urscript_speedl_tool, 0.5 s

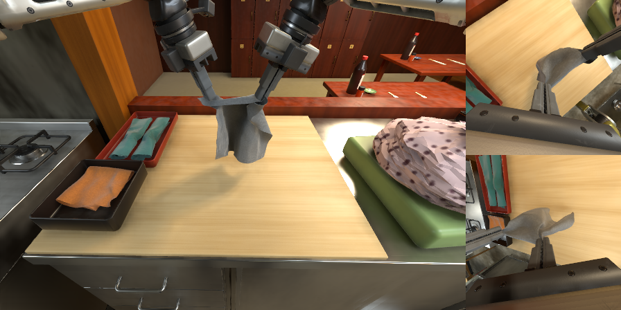R 65 175 422, -39 92 2, 89 37 26, 2. L -54 175 424, 32 94 15, 62 -9 -78, 2. Base. Head 0 40. Camera 414, 0 64 77, 100 0 0

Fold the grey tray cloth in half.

speedl(in_tool([-0.028, 0.001, 0.020, 0.00, 0.00, 0.00]), a=5) # right
rq_move(248) # right
speedl(in_tool([-0.022, 0.018, 0.016, 0.00, 0.00, 0.00]), a=5) # left
rq_move(248) # left
set_base([0.000, 0.000, 0.000])
set_head([0.00, 0.00])
